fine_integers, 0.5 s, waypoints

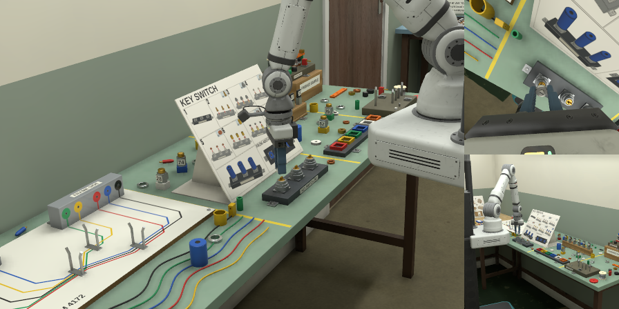R 353 290 86, -1 -1 -100, 79 -61 0, 23. Base. Camera -633 1400 683, 68 -65 -35, -71 -71 -6
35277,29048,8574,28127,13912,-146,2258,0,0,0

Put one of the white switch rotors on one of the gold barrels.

35311,28952,6430,28142,13884,-151,1465,-15,0,0
